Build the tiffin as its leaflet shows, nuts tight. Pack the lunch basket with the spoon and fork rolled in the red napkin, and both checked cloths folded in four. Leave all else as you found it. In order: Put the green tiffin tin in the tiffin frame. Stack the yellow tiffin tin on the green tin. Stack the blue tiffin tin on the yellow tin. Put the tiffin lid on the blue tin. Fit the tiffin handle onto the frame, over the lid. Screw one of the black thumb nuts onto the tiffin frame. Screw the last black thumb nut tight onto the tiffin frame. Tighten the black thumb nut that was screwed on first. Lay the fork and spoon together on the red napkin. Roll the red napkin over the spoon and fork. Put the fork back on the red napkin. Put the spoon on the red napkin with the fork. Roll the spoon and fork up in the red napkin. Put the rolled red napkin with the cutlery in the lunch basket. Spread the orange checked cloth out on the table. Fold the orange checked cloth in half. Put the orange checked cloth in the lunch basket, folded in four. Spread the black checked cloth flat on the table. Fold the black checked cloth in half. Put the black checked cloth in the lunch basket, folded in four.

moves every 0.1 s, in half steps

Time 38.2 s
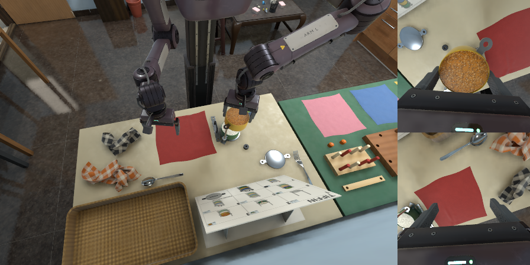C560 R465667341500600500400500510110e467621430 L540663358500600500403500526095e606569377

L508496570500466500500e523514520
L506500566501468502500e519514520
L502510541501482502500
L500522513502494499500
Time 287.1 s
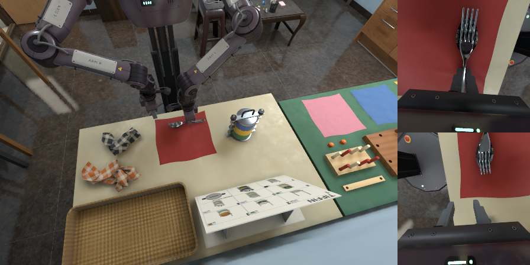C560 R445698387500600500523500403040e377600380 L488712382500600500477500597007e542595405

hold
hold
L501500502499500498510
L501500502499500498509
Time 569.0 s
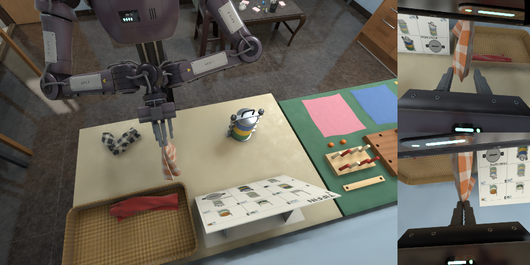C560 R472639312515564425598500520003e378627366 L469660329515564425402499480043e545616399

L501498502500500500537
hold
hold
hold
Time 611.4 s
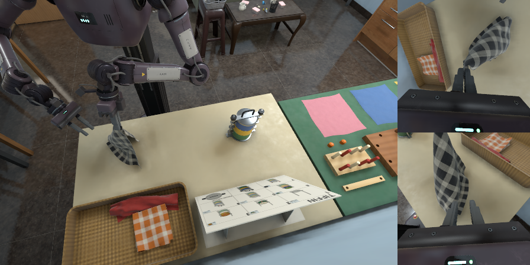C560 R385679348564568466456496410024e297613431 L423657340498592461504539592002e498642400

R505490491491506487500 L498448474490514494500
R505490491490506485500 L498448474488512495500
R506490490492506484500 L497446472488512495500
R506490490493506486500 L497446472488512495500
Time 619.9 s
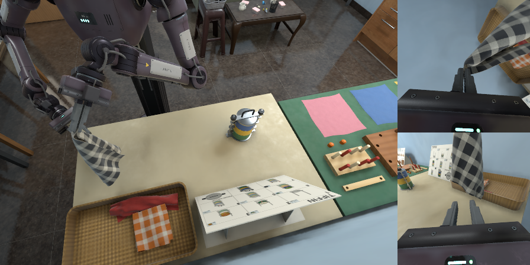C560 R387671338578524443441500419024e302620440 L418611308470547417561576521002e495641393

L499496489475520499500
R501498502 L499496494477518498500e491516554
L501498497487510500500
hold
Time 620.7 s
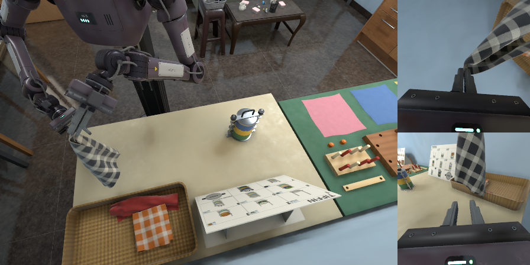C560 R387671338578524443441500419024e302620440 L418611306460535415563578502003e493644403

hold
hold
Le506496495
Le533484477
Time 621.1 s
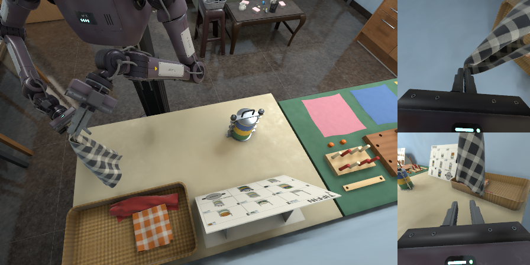C560 R387671338578524443441500419024e302620440 L418611306460535415563578502003e494644403

Le555470462
Le558462456
Le557458456
Le552454456
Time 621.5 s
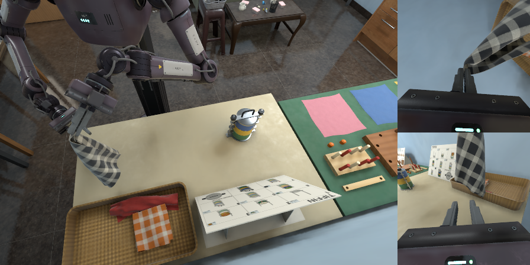C560 R387671338578524443441500419024e302620440 L418611306460534415563578502003e507636394

Le549450458
Le545446460
Le540444460
Le537442462
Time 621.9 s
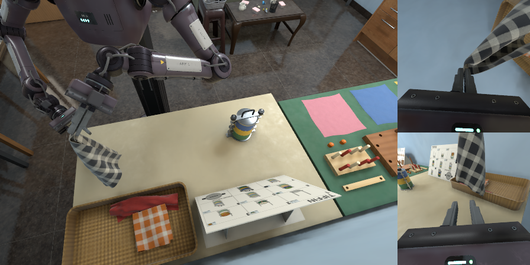C560 R387671338578524443441500419024e302620440 L418610306460534415563578502003e518623385

Le531440464
Le526440467
Le523440469
Le520442472
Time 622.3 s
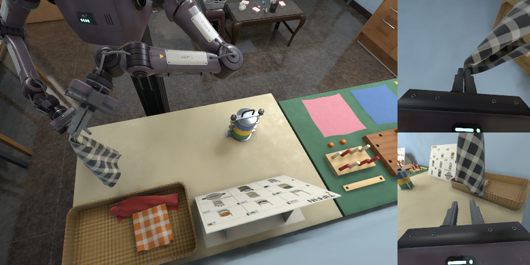C560 R387671338578524443441500419024e302620440 L418611306460534415563578502003e524610377

Le514442475
Le513444476
Le509444478
Le505446479
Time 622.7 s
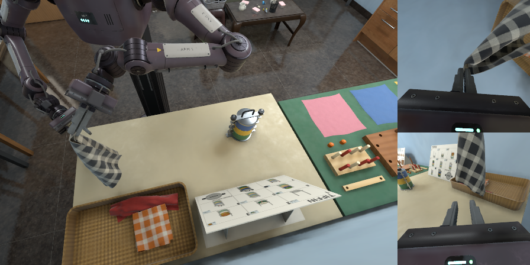C560 R387671338578524443441500419024e302620440 L418611306460534415563578502003e527597372

Le504446480
Le500446482
Le501450484
Le497450486
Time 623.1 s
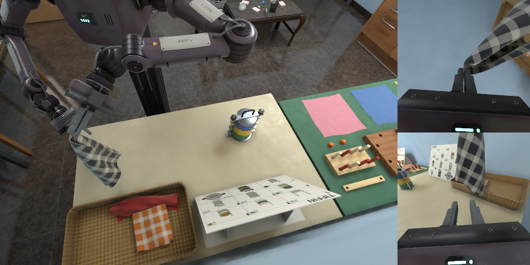C560 R387671338578524443441500419024e302620440 L418611306460534415563578502003e528585368

hold
L501500502
hold
hold
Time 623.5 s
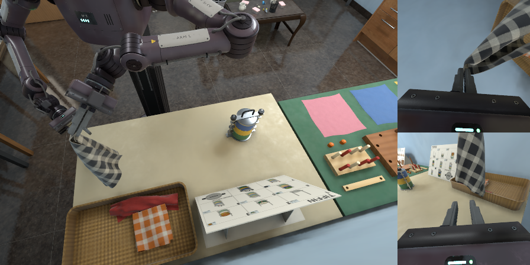C560 R387671338578524443441500419024e302620440 L418611306460535415563578502003e528581368

hold
hold
hold
hold
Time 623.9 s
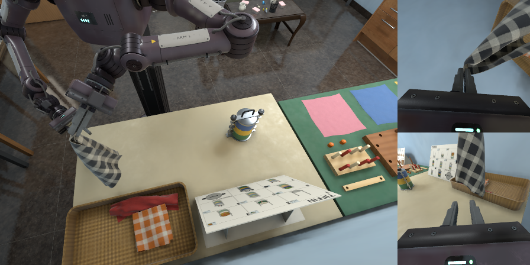C560 R387671338578524443441500419024e302620440 L418611306460535415563578502003e528581368

hold
hold
R502498499499498498500 L503496505501510493500e509488505
R502496499499496498500 L504496509502520486500
R504496498500494500500 L507498510504522485500
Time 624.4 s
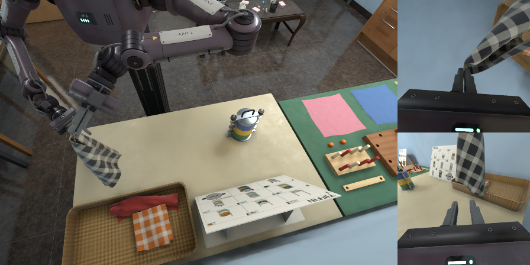C560 R387671338579524444442500418024e302620439 L418610307456537418567574498003e529579369

R503498496500494500500 L510498511504522485500
R501498497500494500500 L509498509504524485500
R501496497498494501500 L506500508503524483500
R501496497500494500500 L506500508501524484500
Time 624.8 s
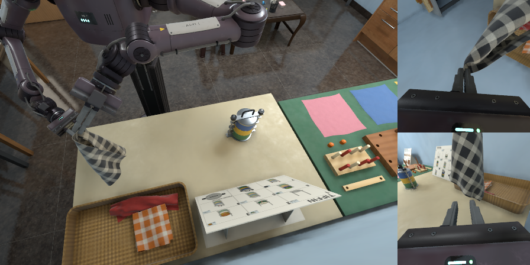C560 R388670337582524448446500416024e302620437 L420611308447545428574566487003e533576373

R503496496500496500500 L506500508501524484500
R503498496500496500500 L506498508501524484500
R501498497500494500500 L506498508501524484500
R501496497500494500500 L505500506501524484500
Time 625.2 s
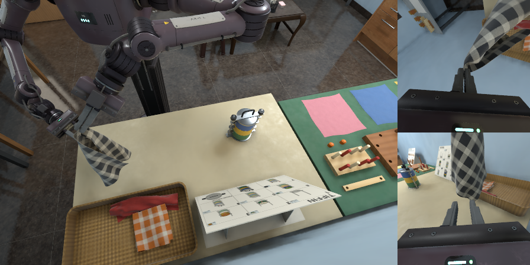C560 R388670336584523451449500414024e302621434 L421611309441553439578557473003e534574375

R501496497500494500500 L505500506501524484500
R501496497500494500500 L506500508499524485500
R504498498500494500500 L504500509497526486500
R504496498499494498500 L506500508499526485500
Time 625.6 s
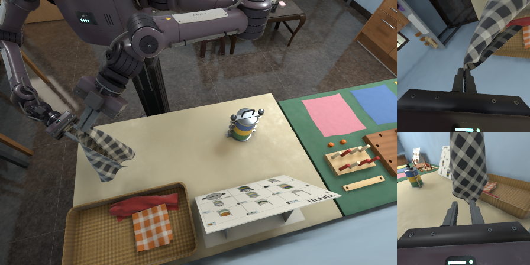C560 R388670335586523455454500411024e302621432 L422611311437560451578547458003e535573376

R501496497499494498500 L506500508499524485500
R501496497498494501500 L505498506497524486500e494484492
R503496496498496501500 L504498509497526486500
R501498497500496500500 L506500508497526484500
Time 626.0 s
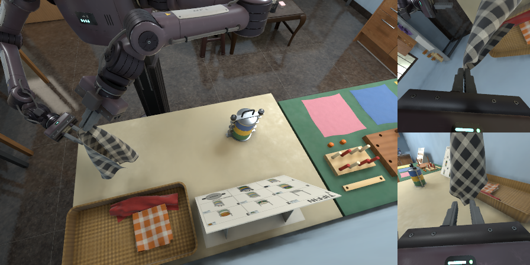C560 R389669333588523458457500410024e303621429 L424611312436567462573538443003e534570374

R501498497500494500500 L506500508497526484500
R501496497500494500500 L506500508497528486500
R504496498500494500500 L506500508496528487500
R503498496500494500500 L506502508496526487500
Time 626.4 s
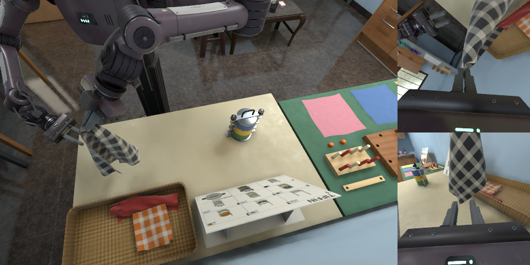C560 R389669332590523462461500408024e303622426 L425612313437573473563528428003e531568372

R501496497500494500500 L506500508496526487500
R501496497500494500500 L506500508497528486500
R501496497500494500500 L504500509498528487500
R501498497499496498500 L504500509496528488500
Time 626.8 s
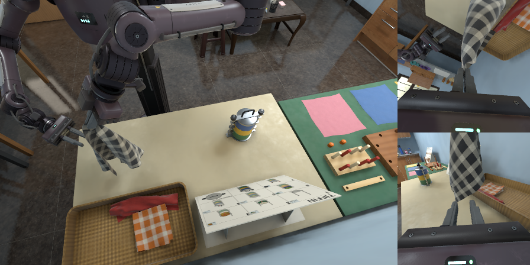C560 R389668331591523466465500406024e303622423 L426612314440579485549520415003e528565368

R502496499499496498500 L506500508496528487500
R502496499500494500500 L506498508496528488500
R501496497500494500500 L506498508496528488500
R501498497500494500500 L506500508496530488500
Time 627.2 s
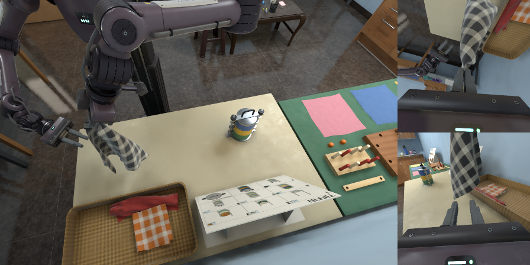C560 R389668330593522470469500405024e304622420 L427612315446584495531514406003e524562365

R503496496500494500500 L505500506496530487500
R501496497500494500500 L506500508494528487500
R501496497500494500500 L506500508495528489500e478476486
R502498499500494500500 L506500508495530489500e474466488
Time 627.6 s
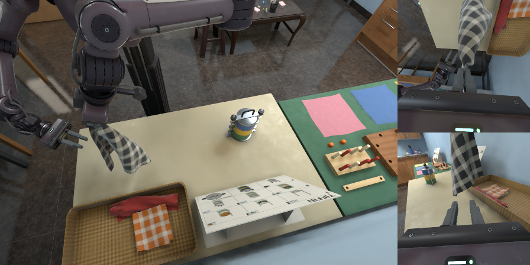C560 R390668329594522474474501404024e305621416 L428613317453588503510508401003e519557361

R504496498 L506500508495530489500e473462491
R501496497500496500500 L506500508495528489500e472460494
R501496497500494500500 L506498508493530490500e473460495
R501498497498494501500 L506498508493530490500e472466494
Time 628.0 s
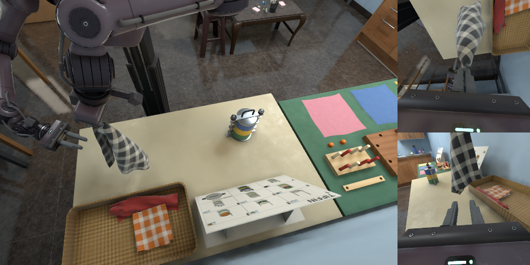C560 R390667328595522478477501403024e305621413 L430613318462592509487504401003e514549361

R503496496498494501500 L506500508495528489500e471466494
R504496498500494500500 L506502508495530489500e470464497
R501496497499494498500 L506500508493530490500e472470498
R502498499499494498500 L507500510493530490500e474476497
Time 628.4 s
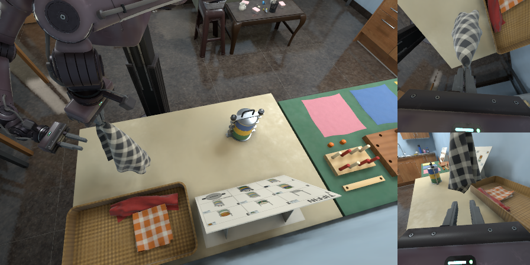C560 R390667327596521482482500402024e306620409 L431613319472595512465501406003e509542360

R504496498500494500500 L506500508493530490500e470472499
R502496499500494500500 L508500507492530493500e470466503
R501496497500494500500 L508500507492530493500e473470504
R503496496500494500500 L507500510491530491500
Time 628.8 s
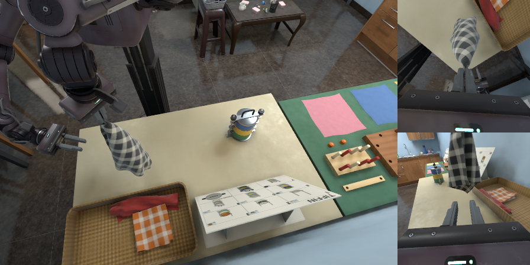C560 R390666326597521487486500401024e307620405 L432613320480597511445499417003e504535361

R503496496500496500500 L506500508494528492500
L504498504496518496500
hold
hold
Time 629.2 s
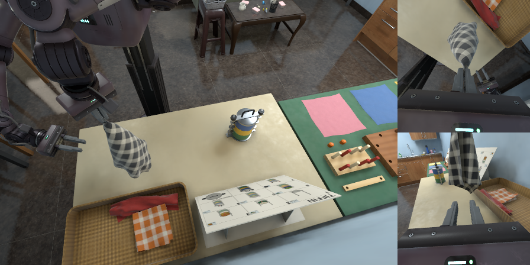C560 R390666325597521489488500401024e308619403 L433613321486598510434498425003e501533362

hold
hold
hold
L500498504
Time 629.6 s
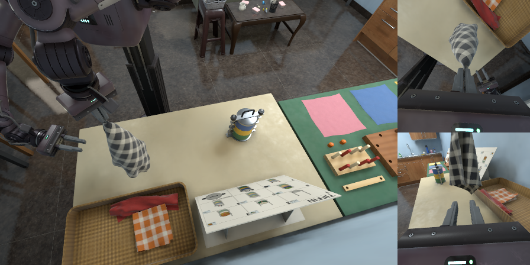C560 R390666325597521489488500401024e308619404 L433613321486598510434498425003e501533362

hold
hold
L501500502
hold
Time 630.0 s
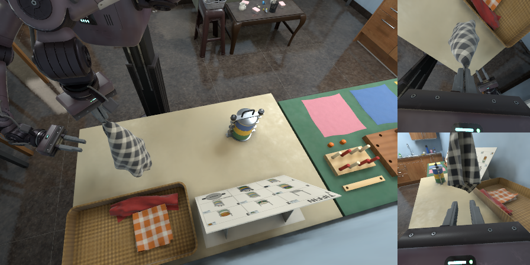C560 R390666325597521488488500401024e308619404 L433613321486598510434498425003e501533362

hold
hold
hold
L502498504
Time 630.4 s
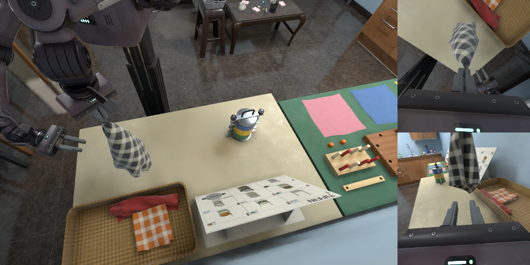C560 R390666325597521488488500401024e308619404 L433613321486598510434498425003e501533362

hold
hold
hold
hold
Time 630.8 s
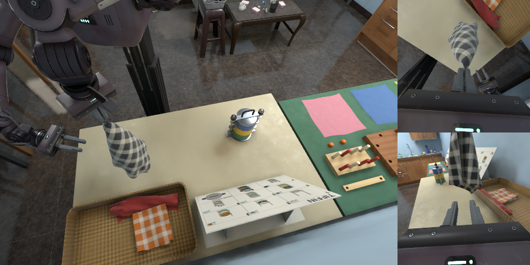C560 R390666325597521488488500401024e308619404 L433613321486598510434498425003e501533362

hold
hold
hold
hold
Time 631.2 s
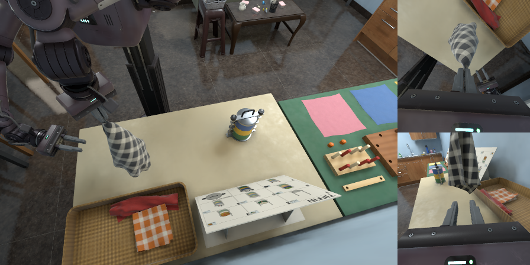C560 R390666325597521488488500401024e308619404 L433613321486598510434498425003e501533362

hold
hold
hold
hold
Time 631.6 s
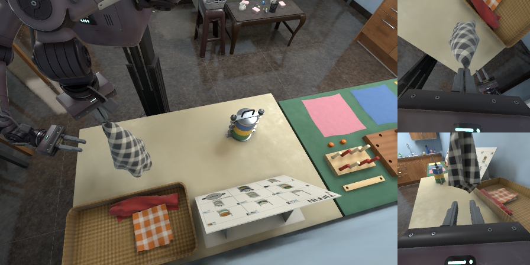C560 R390666325597521488488500401024e308619404 L433613321486598510434498425003e501533362

hold
hold
hold
hold
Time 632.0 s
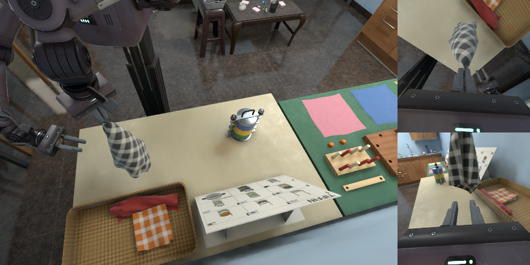C560 R390666325597521488488500401024e308619404 L433613321486598510434498425003e501533362

hold
hold
hold
hold
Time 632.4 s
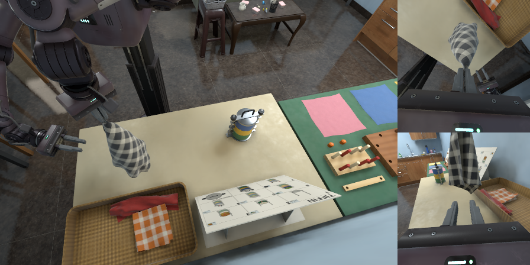C560 R390666325597521488488500401024e308619404 L433613321486598510434498425003e501533362

hold
hold
hold
hold
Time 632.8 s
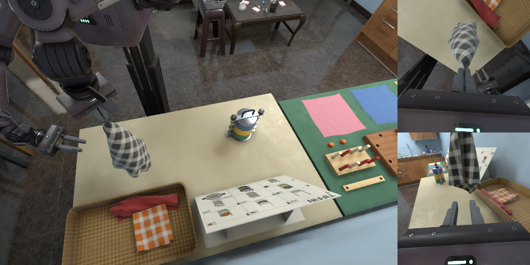C560 R390666325597521488488500401024e308619404 L433613321486598510434498425003e501533362

hold
hold
hold
hold
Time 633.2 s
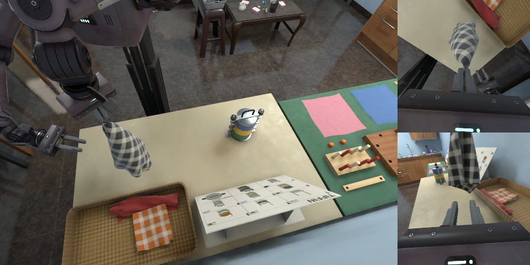C560 R390666325597521488488500401024e308619404 L433613321486598510434498425003e501533362

hold
hold
R528496493499486498500
R555494484499472498500
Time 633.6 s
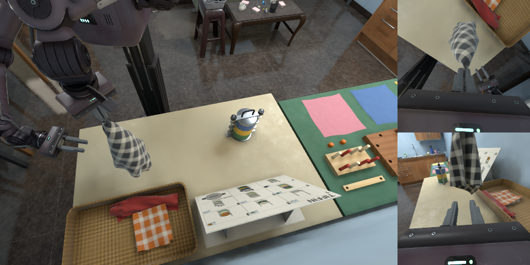C560 R394666324598519496496500400024e310619400 L432613321486599510434498425003e501533362

R566490476499470498500
R566490476501470497500
R564490480501468497500
R556488483499472498500
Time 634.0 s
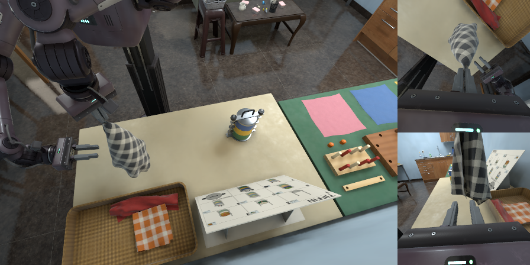C560 R408664318597517519519500402024e327611375 L433613321486598510434498425003e501533362

R533490490498484501500
hold
hold
hold
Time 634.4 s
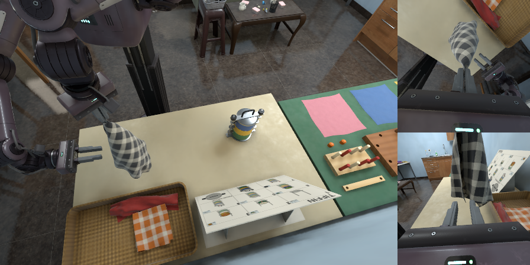C560 R411664318596518523524500403024e335607369 L433613321486598510434498425003e501533362

R499498503
hold
hold
hold
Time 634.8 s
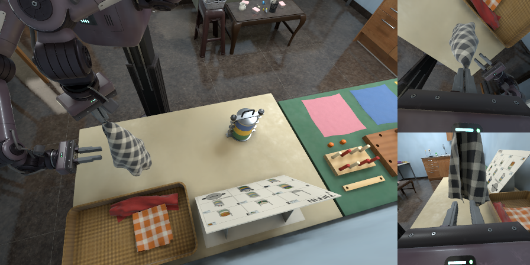C560 R411664317596518523524500403024e335607368 L433613321486598510434498425003e501533362

hold
hold
hold
hold
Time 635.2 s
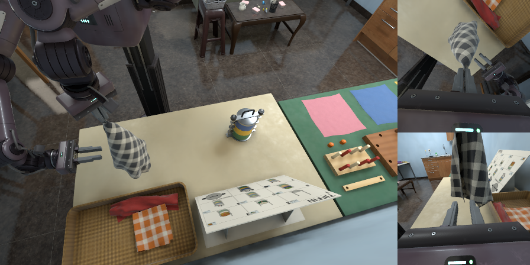C560 R411664317596518523524500403024e335607369 L433613321486598510434498425003e501533362

hold
hold
hold
hold
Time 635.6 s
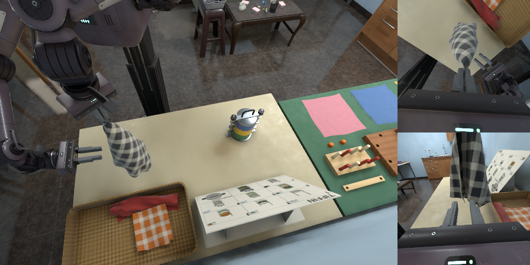C560 R411664317596518523523500403024e335607369 L433613321486598510434498425003e501533362

hold
hold
hold
hold
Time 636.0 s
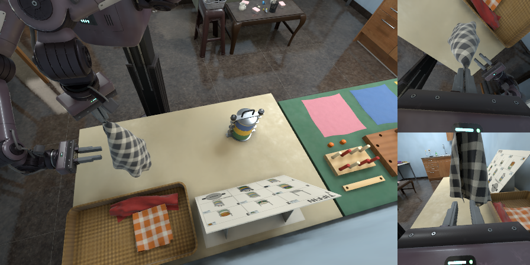C560 R411664317596518523524500403024e335607369 L433613321486598510434498425003e501533362

hold
hold
hold
hold
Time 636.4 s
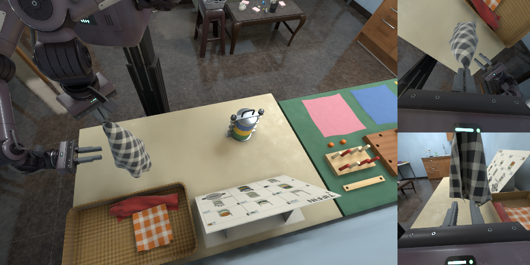C560 R411664317596518523524500403024e335607369 L433613321486598510434498425003e501533362

hold
hold
hold
hold
